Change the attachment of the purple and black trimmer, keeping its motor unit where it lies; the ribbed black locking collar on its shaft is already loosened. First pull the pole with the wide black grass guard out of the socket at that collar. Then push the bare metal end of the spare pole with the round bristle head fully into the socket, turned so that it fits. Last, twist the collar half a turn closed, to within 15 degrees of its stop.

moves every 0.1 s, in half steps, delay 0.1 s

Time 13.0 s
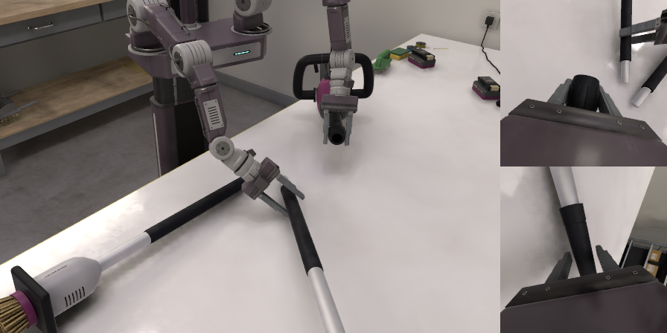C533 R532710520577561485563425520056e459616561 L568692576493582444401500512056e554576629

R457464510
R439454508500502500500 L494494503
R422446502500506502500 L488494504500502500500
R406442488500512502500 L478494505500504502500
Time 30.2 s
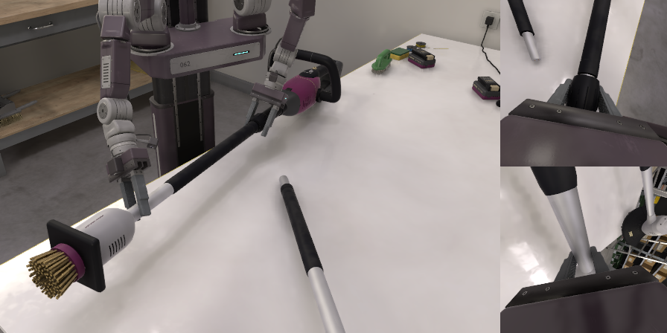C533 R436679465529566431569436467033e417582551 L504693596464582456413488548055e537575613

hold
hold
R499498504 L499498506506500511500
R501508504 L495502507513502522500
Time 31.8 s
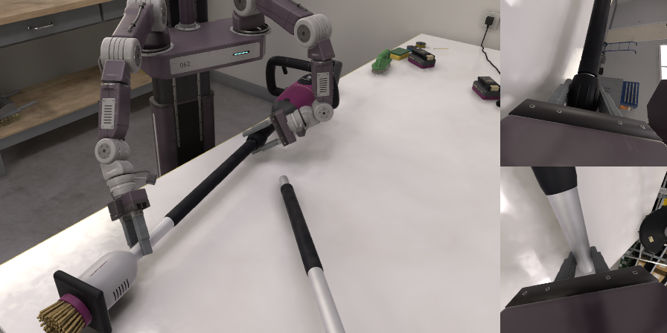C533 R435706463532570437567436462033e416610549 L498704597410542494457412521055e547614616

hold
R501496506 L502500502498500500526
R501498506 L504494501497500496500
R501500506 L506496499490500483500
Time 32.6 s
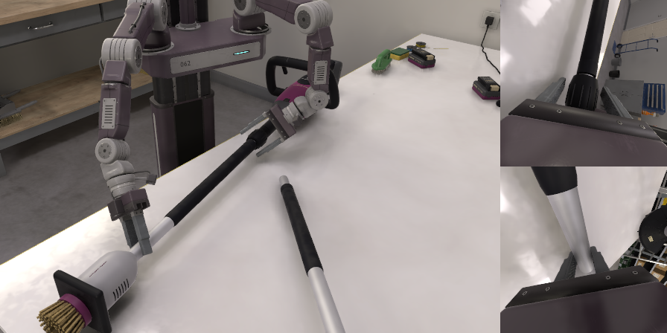C533 R435706463532570436567436462033e415611549 L499705596423562485437430534081e547602614

L512506502471502445500
L510504503471502447500
L510502501473502449500
R501508506 L512502500473500449500
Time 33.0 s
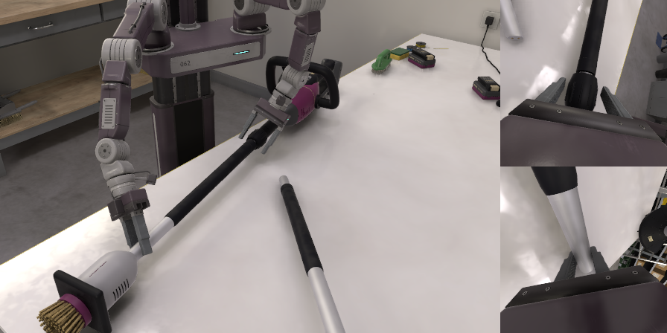C533 R435706463532570436566435462033e415611549 L502706596452582469417469546081e540587611

L516502496473500451500
L518502498476500455460
L512500498484500472460
L506500499494500489460
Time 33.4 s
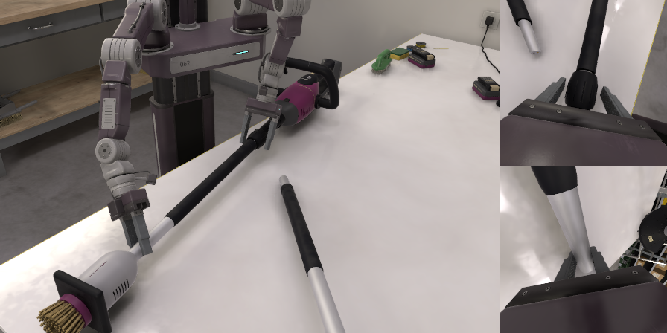C533 R435706463532570436566435462033e416611549 L504706596480587455413505548081e529588605

L504500499500500498460
L498500502500502500460
L498500502500502500490
R501508506 L496500503501500504490
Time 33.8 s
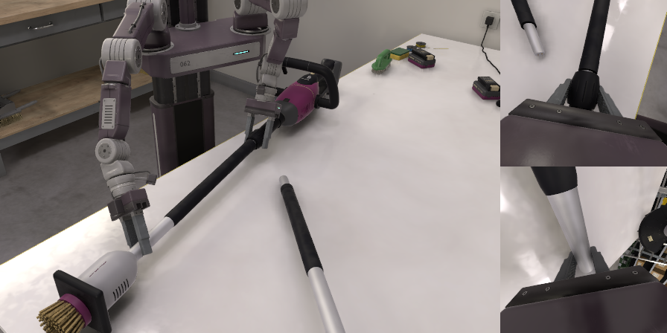C533 R434706463532570436566435462033e416611549 L505706596482587454412508548056e526589603

L494500503508500515490
L491500505514500528500
L489498506519500538500
L489498506522500542500
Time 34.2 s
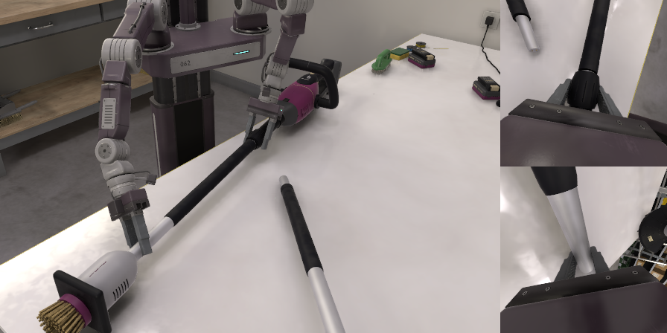C533 R434706463532570436566435462033e415611549 L504706596471587460412492547056e531587606

L490496503522500544500
L492494503522500544500
L494494501520500544500
L494494501520498544500
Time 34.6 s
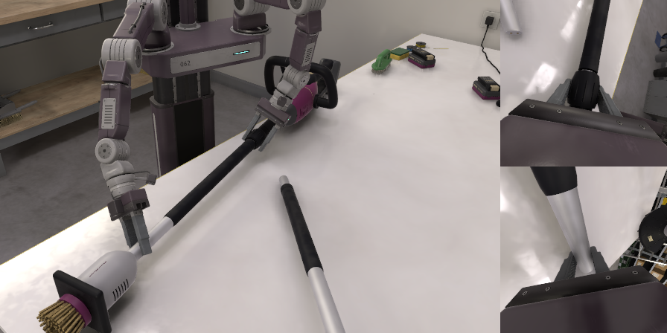C533 R434706463532570436567435463033e415611549 L501706598445580476420457542056e540587611

L494492501520498546500
L494492501522498545500
L494490501522498545500
L494490501520496544500
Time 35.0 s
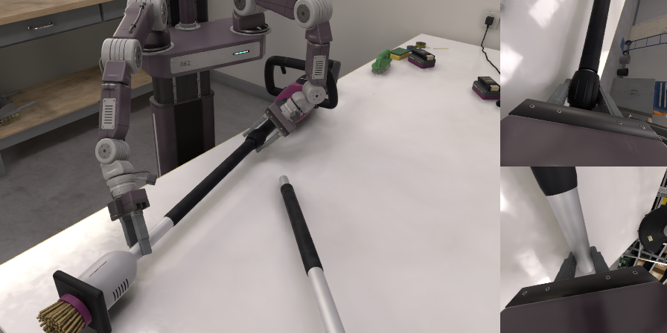C533 R434706463532570436567435463033e415611549 L500705598422562488438428532056e546598614

L494490501519496540500
L494490501517496534500
L496492501509496521500
hold
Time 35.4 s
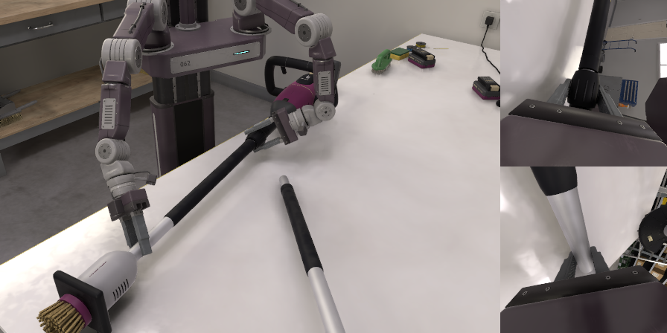C533 R434706463532570436566435463033e415611549 L499703599410542495458412521056e548613616

hold
L498496498501496504525
hold
hold
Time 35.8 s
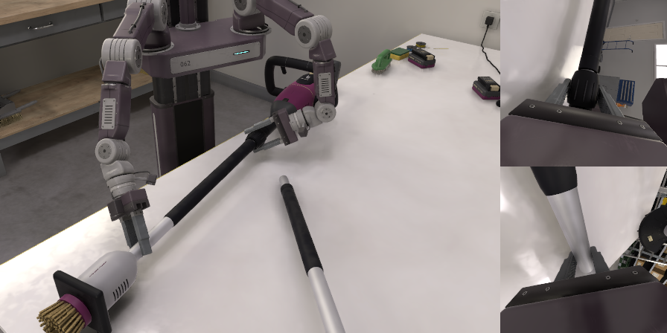C533 R434706463532570436567435462033e415611549 L499703599409541495459411521076e548614617

hold
L500500502496498497500
R501510508 L502504500487500481500
L506506497479500464500
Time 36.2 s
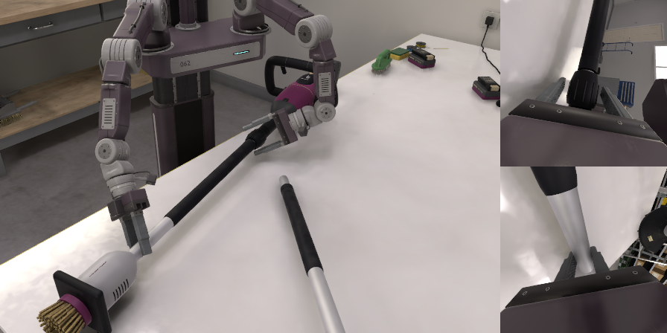C533 R434706463532570436567435462033e415611549 L499703599409541493458412521081e548614617

L507508495471500447500
L509508495466502440500
L510508497468502442500
L510506497471502445500
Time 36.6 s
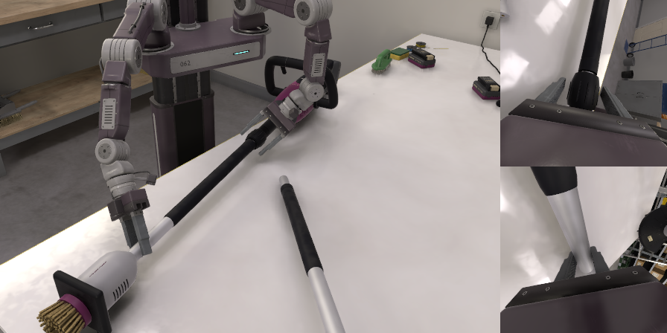C533 R434706463532570436566435463033e415611549 L501705597431570480429441538081e546596614

L510504499471502447500
L510504499473502449500
L512504496473500449500
L513502494473500451500
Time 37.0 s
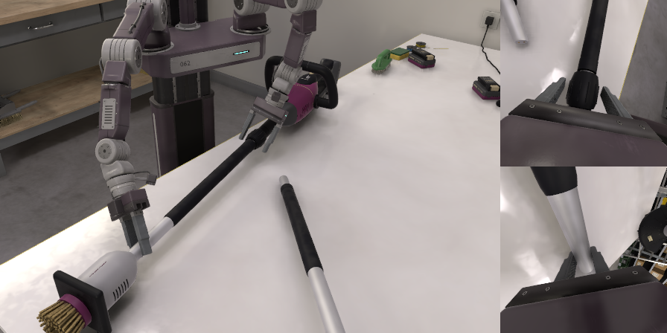C533 R434706463532570436566435463033e416611549 L502706596460585465414479547081e538586610

L516502496476500457460
L512500498486500474460
L506500499495500491460
L502500500498500498460
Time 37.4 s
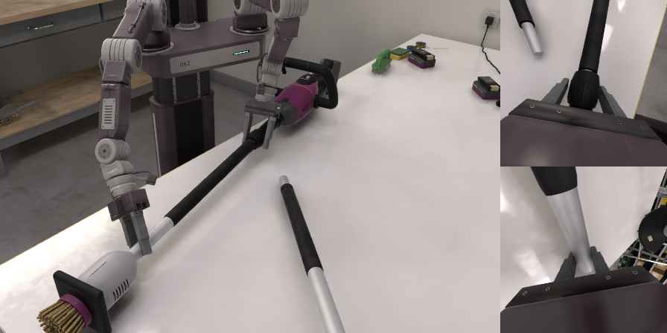C533 R434706463532570436566435463033e416611549 L504706596482587455413507548057e527589604

L502500500498500500490
L502500498498500500490
L500500498501500504490
L498500500506500513500
L494500501514500526500
L492498503521498538500
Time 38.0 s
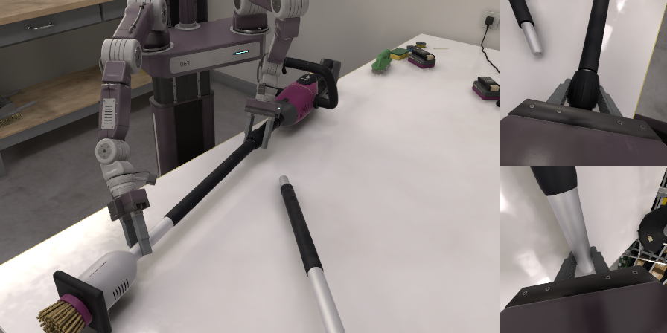C533 R434706463532570436566435463033e416611549 L504706596479587455413504548057e528588604

L490498503524500541500
L490498503522500542500
L492496503522500542500
L492496501522500544500
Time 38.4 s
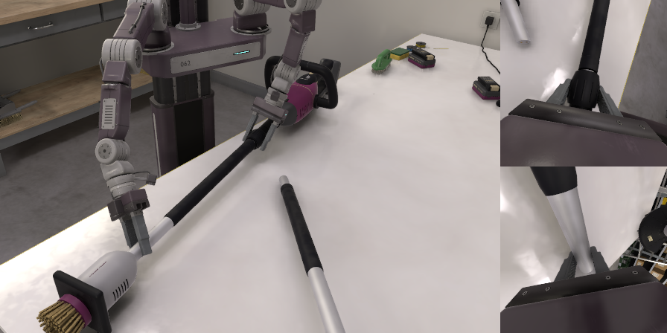C533 R434706463532570436566435463033e415611549 L502706597456584468415473546057e538586610

L492494501522500542500
L494494501519500538500
L494494501514500532500
L496496501509498519500
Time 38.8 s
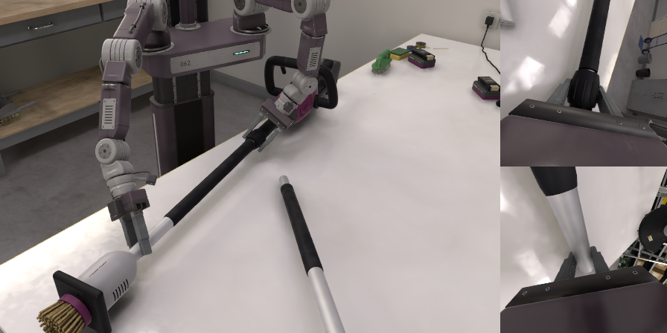C533 R434706463532570436566435463033e415611549 L501705598435574481426445539057e544592613

hold
R501510508
hold
L498498500501498508500
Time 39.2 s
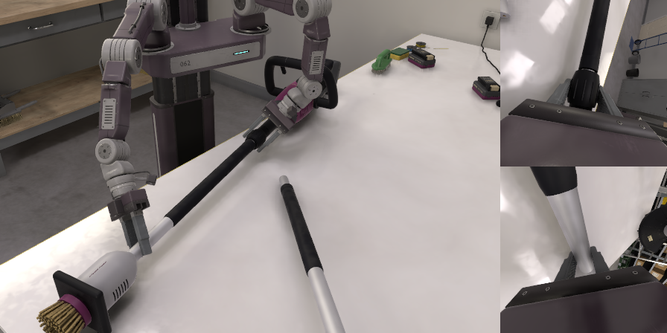C533 R434706463532570436566435463033e415611549 L501705598431570483430440537057e545594613

L498496500506498515500
L496494501511498525500
R501512508 L494492501517498534500
L492492501520498542500
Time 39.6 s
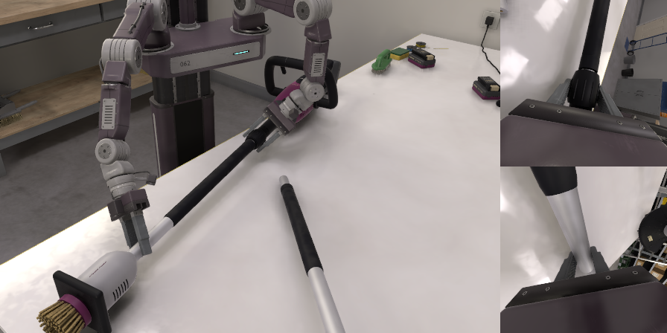C533 R434706463532570436566435463033e416611549 L500705598426566486434434535057e546597614

L492490501520496542500
L494492501517496538500
L494494501512496529500
L494496501
